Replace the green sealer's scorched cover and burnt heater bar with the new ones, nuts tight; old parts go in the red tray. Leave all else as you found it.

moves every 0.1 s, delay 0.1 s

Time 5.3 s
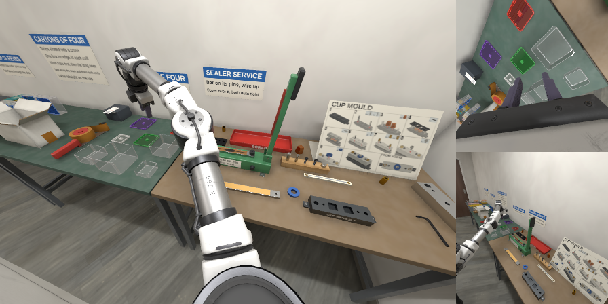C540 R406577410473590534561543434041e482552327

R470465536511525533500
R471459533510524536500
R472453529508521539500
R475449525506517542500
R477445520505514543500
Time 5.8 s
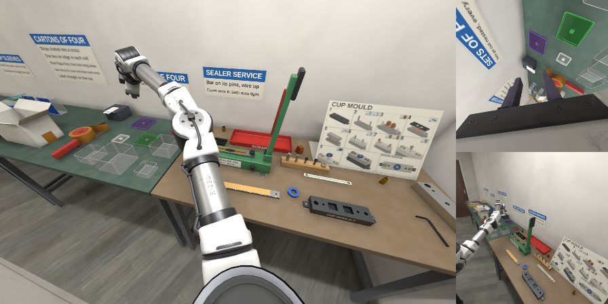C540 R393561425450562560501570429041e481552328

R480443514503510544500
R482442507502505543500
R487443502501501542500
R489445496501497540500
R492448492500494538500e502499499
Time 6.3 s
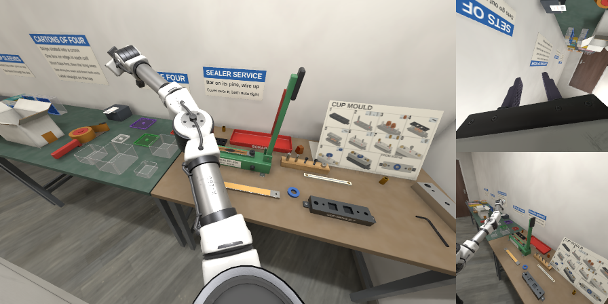C540 R382532432432513572440547435041e482553328

R495452488500492534500e501498499
R498456486500490530500
R499463485500489527500
R500469485499489523500
R500475485499489518500
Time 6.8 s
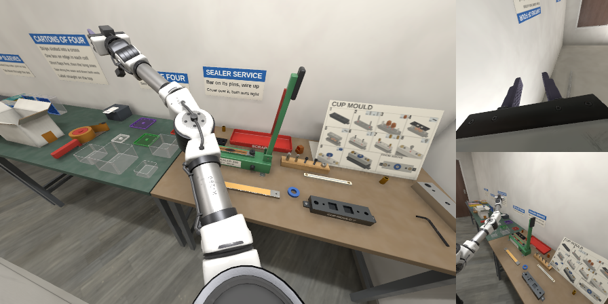C540 R380505425428467561436501424041e482553328

R501479487500491514500
R502485490500493511500
R501492494500495507500
R501496497
R500498498500499501500
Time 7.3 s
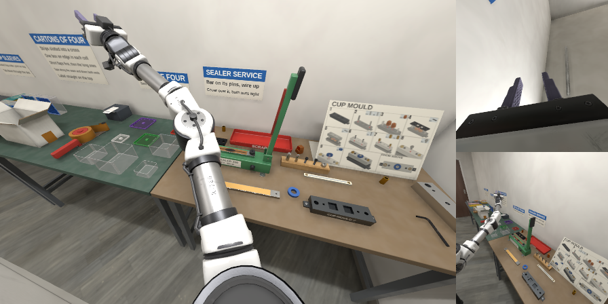C540 R381495419429451550450486415041e482552328

R500500500
hold
hold
R500499500
R499497498500499501500e499503501
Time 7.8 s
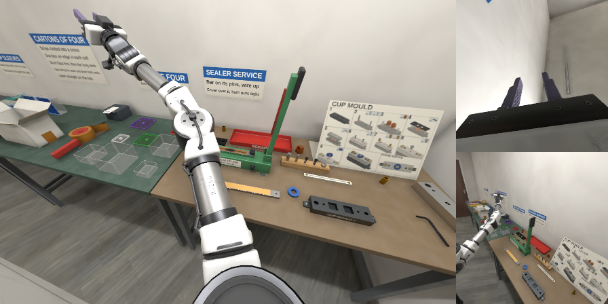C540 R381495419429450549451485414041e482552328

R498494495500498503500
R498490492499497505500
R497484489499495508500
R497479485499494511500
R497475482498493513500
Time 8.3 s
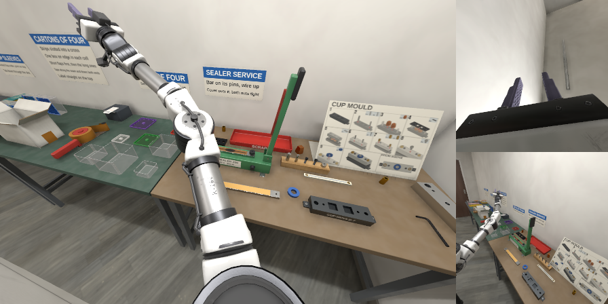C540 R380491416430446547456481412041e481553328

R500472481497491515500
R503468479497490518500
R507465478497489520500
R511464479496489523500e488504497
R517462481495488525500e486505496
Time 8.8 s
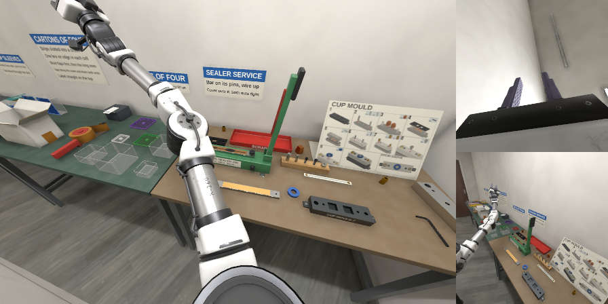C540 R381475405441429539479466408041e477553326

R522464484494487527500e486504494
R528467488493487528500e487503495
R534471492491488530500e487504496
R539477498490488532500e486504494
R543485505489488533500e485503494
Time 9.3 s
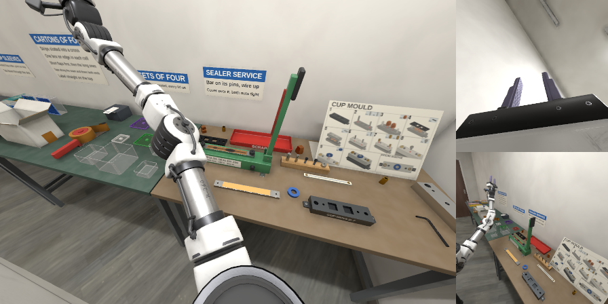C540 R395457398472413540521454414041e470555324

R546495512487488535500e485503493
R547506519485489536500e485504492
R546519526483490536500e485505492
R543532531482491536500e485505492
R538545533480492535500e485506493
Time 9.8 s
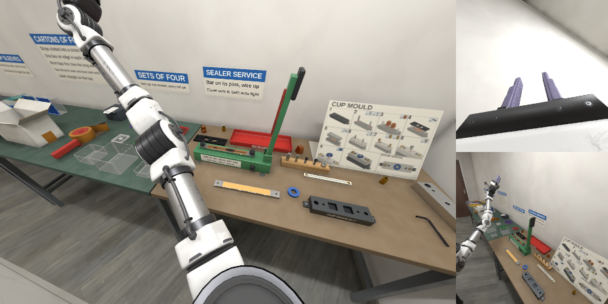C540 R419457406515422561565462435041e463557321

R533557534478493535500e486507492
R529564532477495534500e487505491
R526568528476497531500e488502494
R524569522475500529500e492500493
R524567515475502526500e493497494
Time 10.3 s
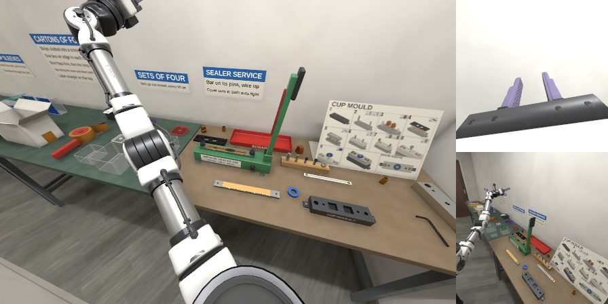C540 R436487424540471587588488455041e456561317

R523564509475503523500e495495494
R521563504475504520500e497494495
R516562498474504518500e499492496
R510562493474503517500e498493496
R503561489474501516500e497494496
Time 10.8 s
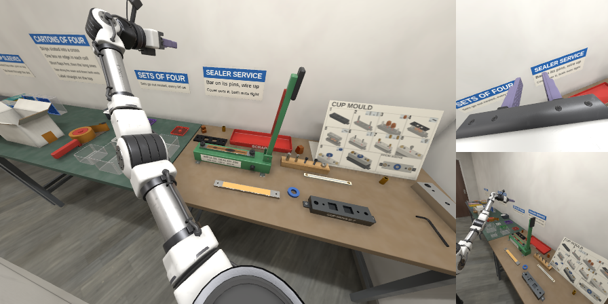C540 R446521428544530585588502453041e453559315

R497559485474500515500e498494496
R492558482474499513500e500494497
R487555478475498512500e498495497
R483550475476497511500e498496497
R481544473477496511500e498497497
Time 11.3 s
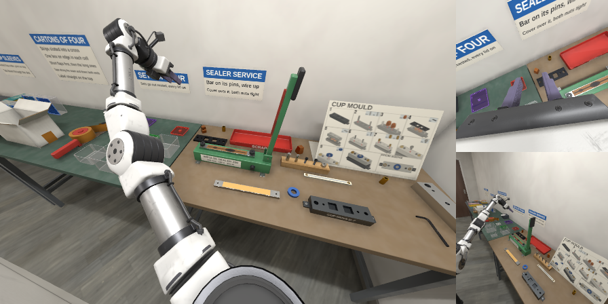C540 R444553420530574560588502453041e452557313

R480540472478496510500e499497498
R479535472480495508500e498498498
R479531472481495507500e499498496
R480526472483495507500e497498498
R482521474484495506500e500499498
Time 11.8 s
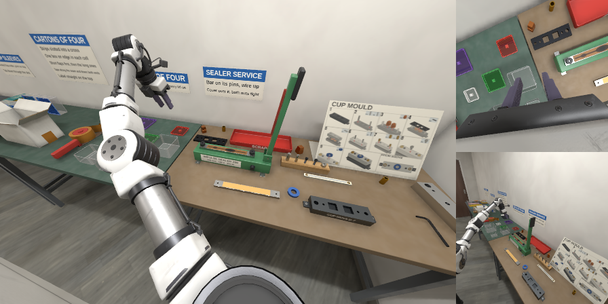C540 R433573405512595529592500461041e450556311

R483518476486495505500e499499499
R486514479488496504500e500499499
R488511482490497504500e499500497
R490508486492497503500e500500498
R493506490495498502500e498500498
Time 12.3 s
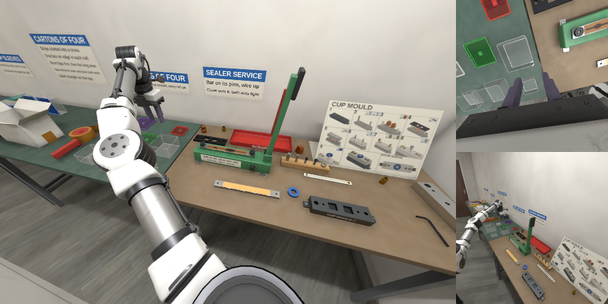C540 R425582393502600506595500469041e449556310

R496504493497499501500
R498502496498499501500
hold
hold
B501500500
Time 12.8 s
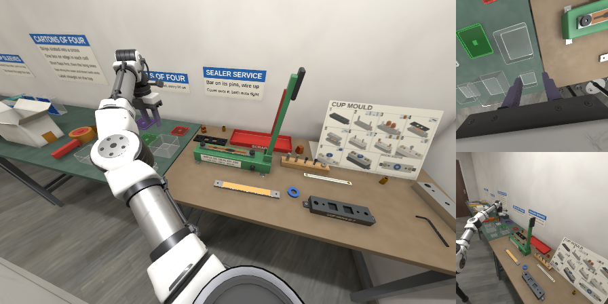C540 R422583390500600500596500472041e448556309

B510500500
B525500500
B540501500
B546501500
B542500500
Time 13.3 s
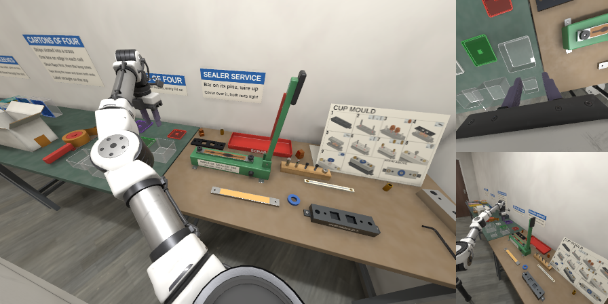C540 R423583390500600500596500472041e448556309

B528500500
hold
hold
hold
hold
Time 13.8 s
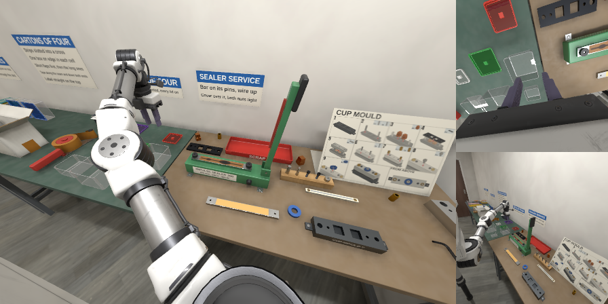C540 R423583390500600500596500472041e448556310

hold
hold
hold
hold
R505503499
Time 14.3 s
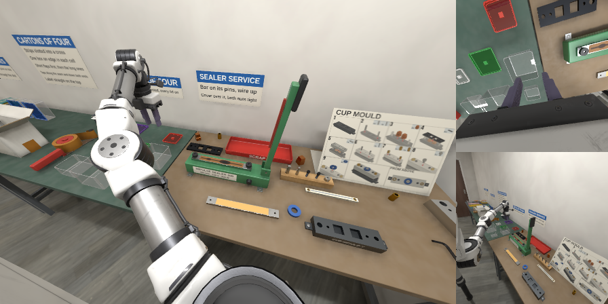C540 R423583390500600500596500472041e448556309

R512506496
R522511492500501499500
R532516489500502499500e477511479
R542521485500502499500e477506475
R549525482499502499500e480507476
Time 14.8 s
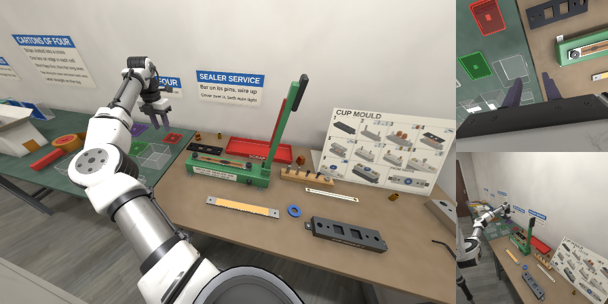C540 R433589387500600500595500470041e441560302

R552527481499502499500e484511482
R552527482499502499500e489514490
R546523484500502499500e492512493
R538519486500502499500e495510496
R526514490e497507497
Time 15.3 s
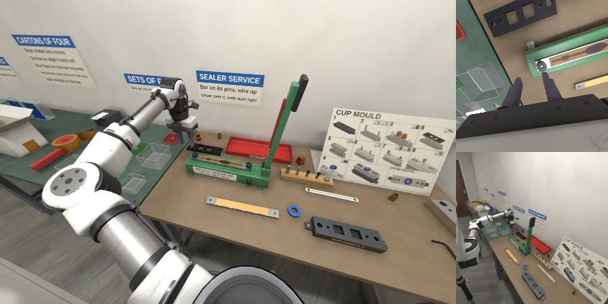C540 R458602378499600501594501466041e433565294

R517509494
R508504497
R503501499
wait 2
R500500500500501500500
hold
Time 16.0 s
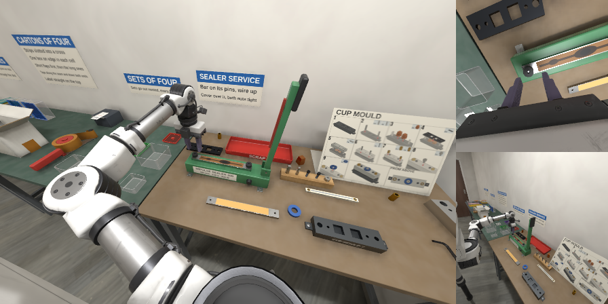C540 R464605376500600500594500466041e432567293

hold
R499504502
R498508503
R497515504
R496519503
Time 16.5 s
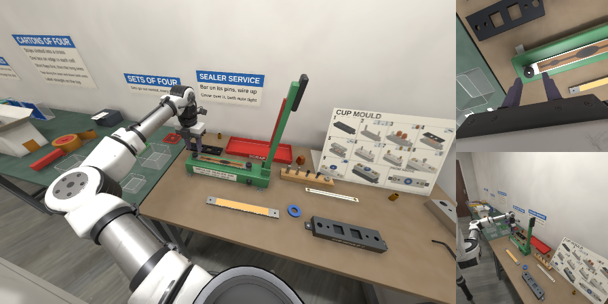C540 R464607376500600500594500465041e432568294

R497521502
R499519501
R500513500
R501508500e499499498
R500503500e500498500
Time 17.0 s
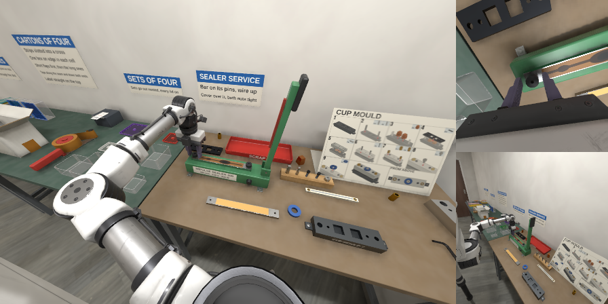C540 R463616378500600500594500465041e432573294

hold
hold
R500500500500500500460
hold
hold
hold
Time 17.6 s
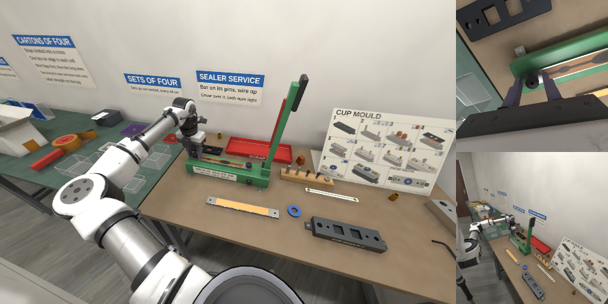C540 R463617378500600500594500465041e431573294

hold
hold
hold
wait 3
R500501500499475499500
R500501500498450499500e500497499
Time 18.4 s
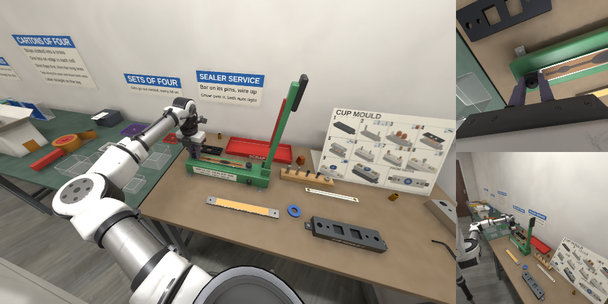C540 R463617378500600500594501465025e431573294

R500501500498439499500
R500501500498442499500e501495501
R500501500499463499500
hold
R500501500500498499500
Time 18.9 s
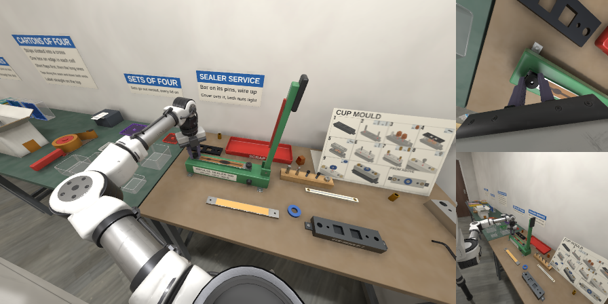C540 R463617378499600500587500550025e432571294

hold
R500501500500500499510
R500501500500500499504
R499501501
R493500506
R488500511
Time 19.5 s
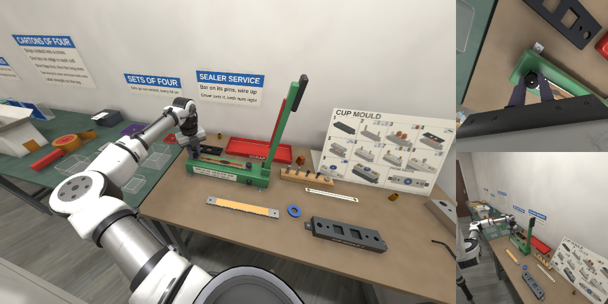C540 R463617378500600500585500552025e432571294

R495499511500501500500
R505499506
R515499490
R517499476e491498486
R511499477e490496483
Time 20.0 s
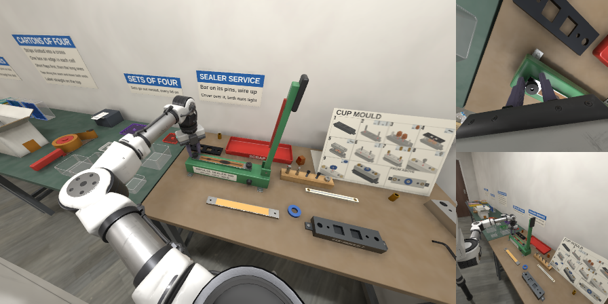C540 R462617380499600500585501552030e433571295

R498500489
R486501509
R483501524
R490501523
R502500511
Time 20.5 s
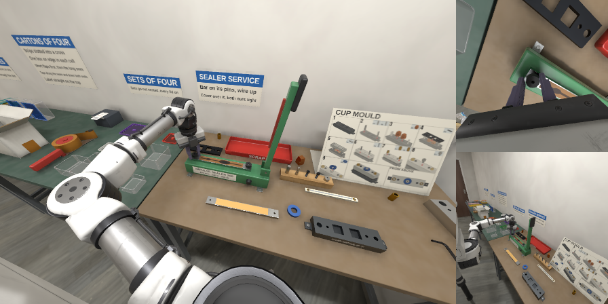C540 R462617377500600500586500551030e432571294

R513499491
R517499476
R511499477e490497483
R498499489
R486500509
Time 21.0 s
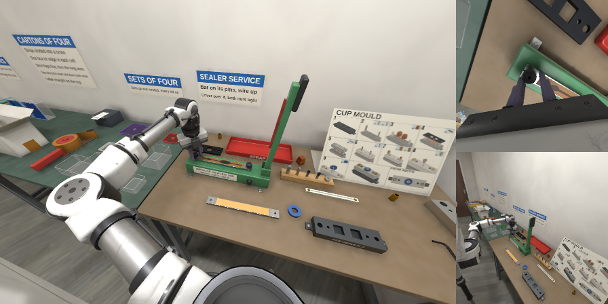C540 R465617375500600500586500551029e431571292

R483501524
R489501523
R502501511
R514500491
R517499476e491498486
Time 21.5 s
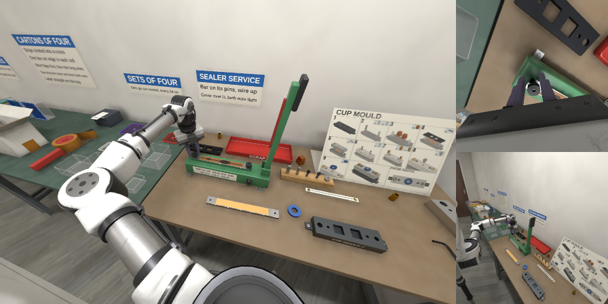C540 R461617381500600500586500551029e433571296

R511499477e490496483
R498499489e494499490
R486500509e502501504
R483501524e509501515
R489501523
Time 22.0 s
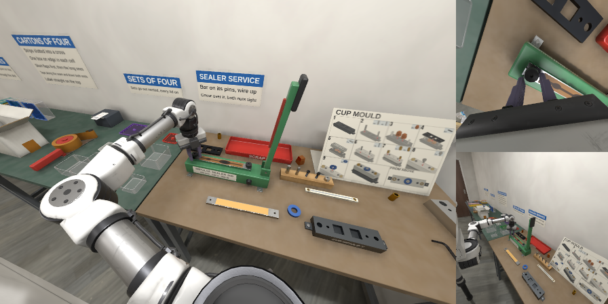C540 R463617376500600500586500551030e431571292

R502501511
R514500491
R517499476
R511499477
R498499489
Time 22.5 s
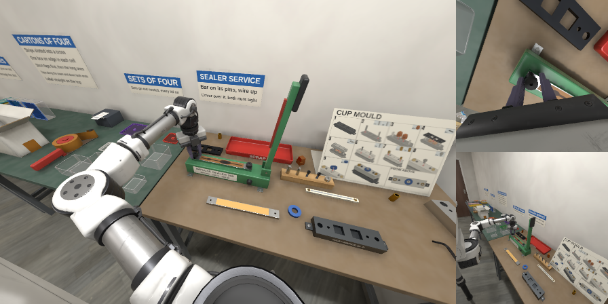C540 R463617378500600500586500552030e432571293

R486500509e502498503
R482500524e509498514
R490500523e510499515
R502500511e506499508
R514500491
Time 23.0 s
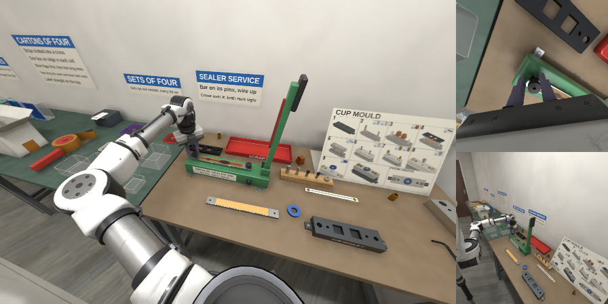C540 R461617381500600500586500551029e433571295

R517499476
R510499477
R499500487
R495500495
hold
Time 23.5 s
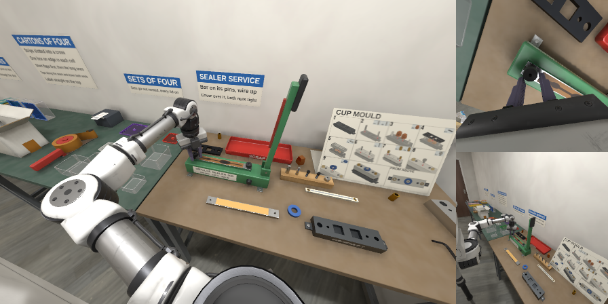C540 R465616374499600500586500551029e430571291

hold
R490500514
R483500526
R489501524e510496514
R502501511e507496510
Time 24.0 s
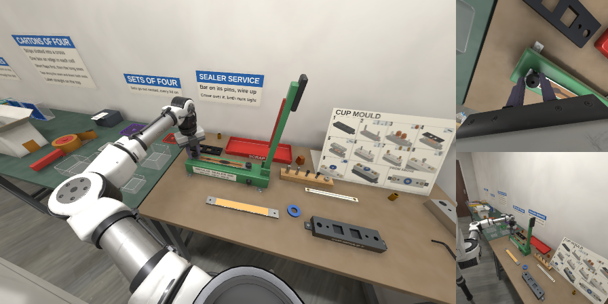C540 R462616377500600500586500551030e432572294

R514499491e498499497
R517499476e491499486
R510499477
R498499489
R486500509
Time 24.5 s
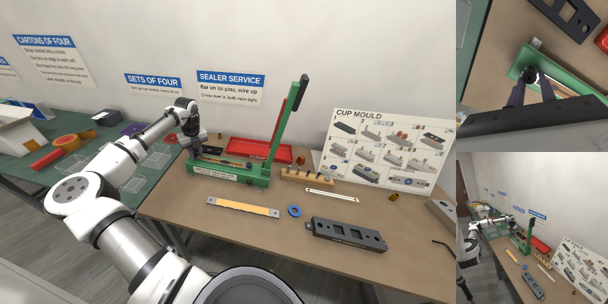C540 R465616375499600500586500551029e431570292

R483501524
R489501523
R502501511
R514500491
R517499476e491497486
